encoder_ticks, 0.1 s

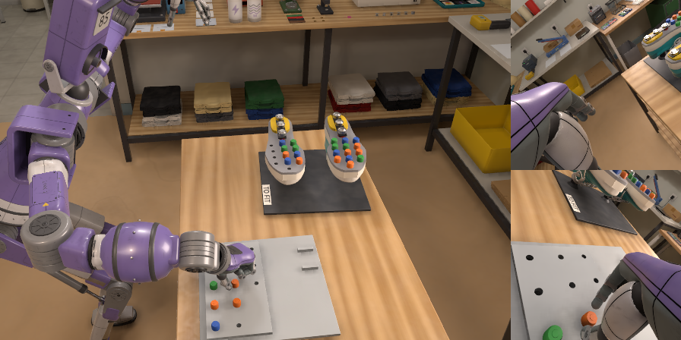R joints 109 83 -75 79 119 -63 -55, 509 -467 36, 2 2 -100, 74 67 3, 14, tips 15 26 124, 15 66 126, 6 44 74, -10 40 66. L joints 159 70 -67 105 95 -110 35, 422 330 358, 0 0 -100, -100 0 0, 96, tips 15 12 123, 21 -106 124, 4 -106 125, -13 -107 122. Torso joints 299. Base. Camera 494 -1205 911, 7 79 -60, 100 -10 -1
3287,2995,1190,2943,3406,1326,1426,14,15,26,124,15,66,126,6,44,74,-10,40,66,3859,2846,1285,3239,3125,794,2449,96,15,12,123,21,-106,124,4,-106,125,-13,-107,122,299,0,0,2048

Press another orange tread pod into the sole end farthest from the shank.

3284,2994,1190,2941,3407,1329,1423,7,15,30,124,15,59,125,6,44,74,-10,40,66,3859,2846,1285,3239,3125,794,2449,96,15,12,123,21,-106,124,4,-106,125,-13,-107,122,299,0,0,2048
